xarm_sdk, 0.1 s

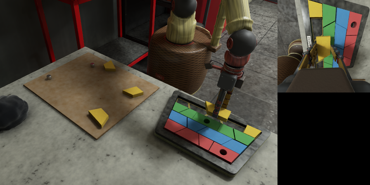R 440 440 102, 1 -1 -100, 99 10 1, 50. Base. Camera 1138 609 709, -60 -49 -64, -65 76 2
arm.set_servo_cartesian([439.9, 440.2, 102.5, 179.5, 0.4, 95.8])
arm.set_gripper_position(325)
base.move(0.0, 0.0, 0.0)

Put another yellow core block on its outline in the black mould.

arm.set_servo_cartesian([414.6, 480.8, 91.4, 179.7, -0.1, 95.1])
arm.set_gripper_position(286)
